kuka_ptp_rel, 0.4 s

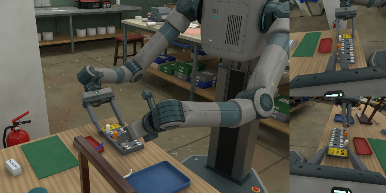R joints 31 25 -18 83 -100 79 -61, 677 -140 23, 18 80 -57, 98 -22 0, 87. L joints 52 10 -31 58 -101 84 -70, 740 3 60, -3 -77 -63, -100 4 0, 14. Torso joints 710. Camera 1306 641 573, -67 -64 -39, -70 72 2

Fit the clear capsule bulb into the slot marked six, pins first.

R: GRIP(77.4)
L: PTP_REL {A1 -0.01, A2 0.14, A3 0.15, A4 0.42, A5 0.37, A6 0.10, A7 0.33}
L: GRIP(9.6)
